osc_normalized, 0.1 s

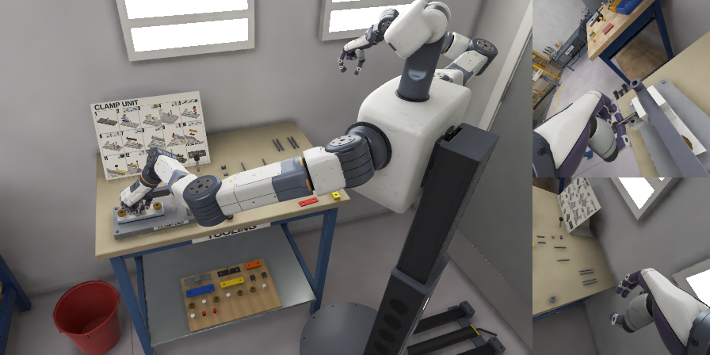R 449 -401 386, 0 -1 -100, 99 17 0, 36, tips 15 21 124, 24 72 125, 6 72 125, -10 40 66, -22 39 59. L 661 467 103, -2 1 -100, -49 -87 0, 0, tips 18 -36 105, 19 -55 109, 6 -45 63, -10 -43 56, -22 -42 50. Base. Camera -261 879 1015, 51 -58 -63, -74 -67 2

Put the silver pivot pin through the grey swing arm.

[0.000, 0.000, 0.000, 0.000, 0.000, 0.000, 0.26, 0.000, 0.000, 0.000, 0.000, 0.000, 0.000, 0.000, 0.000, 0.000, 0.000, 0.000, 0.000, 0.000, 0.000, 0.000, -0.001, -0.006, 0.002, 0.000, 0.000, 0.000, 1.00, 0.000, 0.000, 0.000, 0.000, 0.000, 0.000, 0.000, 0.000, 0.000, 0.000, 0.000, 0.000, 0.000, 0.000, 0.000, 0.000, 0.000, 0.000]
